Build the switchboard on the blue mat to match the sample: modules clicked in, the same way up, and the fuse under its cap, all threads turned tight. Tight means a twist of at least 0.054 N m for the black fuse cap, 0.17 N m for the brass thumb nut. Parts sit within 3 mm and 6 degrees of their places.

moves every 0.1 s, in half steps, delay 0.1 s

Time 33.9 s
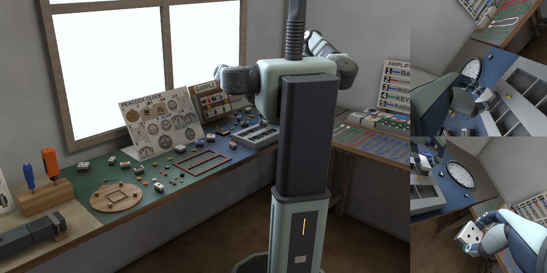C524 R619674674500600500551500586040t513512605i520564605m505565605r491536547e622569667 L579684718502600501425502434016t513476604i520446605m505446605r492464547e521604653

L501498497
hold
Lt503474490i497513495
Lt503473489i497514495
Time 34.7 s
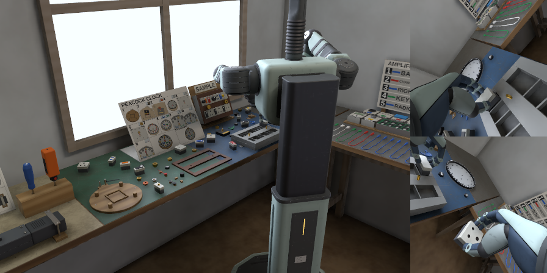C524 R619674674500600500551500586040t513512605i520564605m505565605r491536547e622569667 L579685718502600502425503433016t513476604i520447605m506447605r492464547e521604653

L501530497498502501500
L502532499t503471487m498513494
L501526497
L499524496
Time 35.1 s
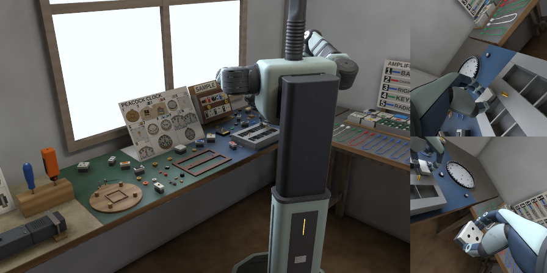C524 R619674673500600500551500586040t513512605i520564605m505565605r491536547e622569667 L579689718502600502425502434016t513477604i521448604m506448604r492464547e524607652

L499524496t504467485m498514494
Li497515494
Lt503466484i497514495m499515493
hold
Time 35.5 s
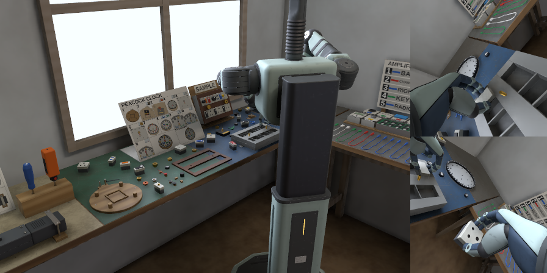C524 R619674673500600500551500586040t513512605i520564605m505565605r491536547e622569667 L579690718502600502425502434016t513476604i520448604m505448604r492464547e525608652

hold
L501512497t502478492i499509497m498509496
L501508497t500496499i500502499m499502499
L501504497t500501500i500499500m499500500
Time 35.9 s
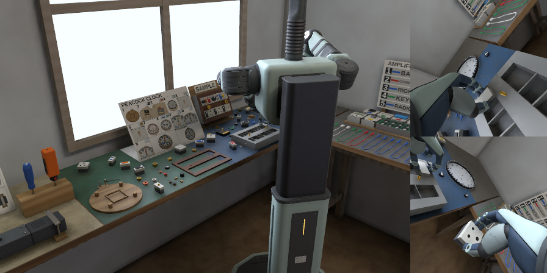C524 R619674673500600500551500586040t513512605i520564605m505565605r491536547e622569667 L579690718502600502425502434017t513477604i520448605m507448604r492464547e525608652

L498500497m500499500
L498498497i500499500m500499500
R498496497500498500500 L499494496t500500499i500499500m500499500
R489482505500484500500 L499482496t500503500i500496500m500496500
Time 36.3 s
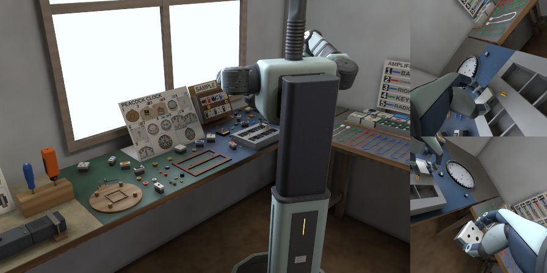C524 R619674674500600500551500586040t513512605i520564605m505565605r491536547e622569667 L579690718501600501425502434020t513479604i520446605m506446604r492464547e524607652

R477466516502468499500 L497468495t500502500m500496500r500501502
R465448527502450499500 L489454484500498500500t500504500i500494500m499493500r500501504e467472501
R453438535500434500500 L478446472t500506500i500491500m499492500r500501504e447464498
R450440540500426500500e616446474 L466448458t500509501i500489501m499490501r500501505e431462492
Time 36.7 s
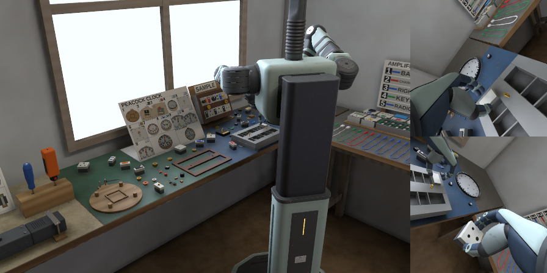C524 R614666678500600500525500597040t513512605i520564605m505565605r491536547e633558664 L578683716501600501425502433029t513482604i520441605m506440604r492465549e516601652

R449456542500424500500e597456467 L456460443500498500500t500510501i500488501m500489501r500501504e420466482
R449468542501424502500e566464469 L446468433t500510500i500490500m500490500r500501504e415472476
R443478544501420502500e536474478 L437478422498498501500e413478465
R438488550501414502500e520498494 L428490414498496501500m500497500
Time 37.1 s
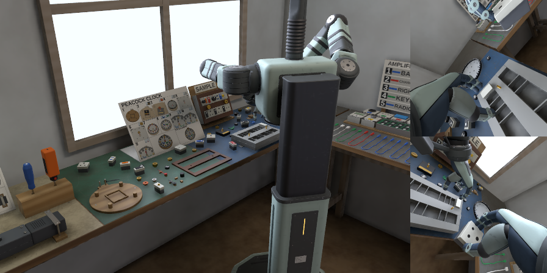C524 R601658689500600499463501593040t513512605i520564605m505565605r491536547e647550658 L566675702501600502426502432056t513495605i520426605m506427605r492466555e498594647

R434494548501406502500 L421496404497496499500
R432498535500400500500 L417498397497496499500
R432500511500394500500 L411498396500496500500
R431502477501392502500 L406500402500496500500
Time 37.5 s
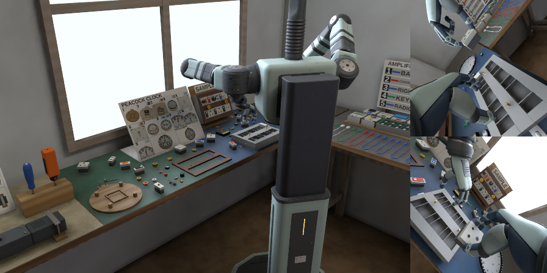C524 R589657697501600500415501553040t513512605i520564605m505565605r491536547e647554661 L551674684501600501429501430058t513496604i520425605m506426605r492466555e477592632

R433512452501396502500 L397500418498496501500e418502399
R435534441500400500500 L385500439498496501500
R438560438498404501500 L374500458
R443582442498412501500 L368498474497496499500
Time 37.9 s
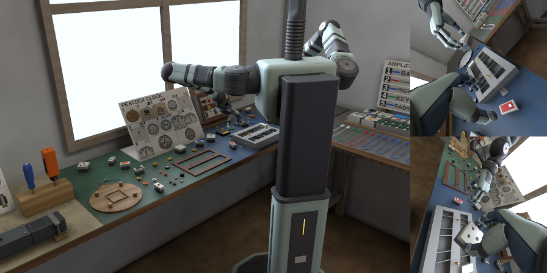C524 R574662687500600500402500480040t513512605i520564605m505565605r491536547e633563666 L528674668500600501431501428058t513496604i520425605m506426605r492466555e461591608

R454584451501426502500 L364500479498496501500
R471564464501448502500 L366500478498496501500
R484538477501470502500 L366500476498496501500
R496516488500488500500 L369504476501496502500
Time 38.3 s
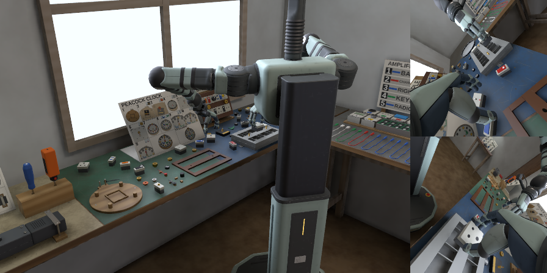C524 R565677678500600499422500437040t513512605i520564605m505565605r491536547e619576668 L499674663501600500433500426058t513496604i520425605m506426605r492466555e456592589

L376518479501496502500
R502498499500500500500 L388538482498496501500
L409548485
L439544489
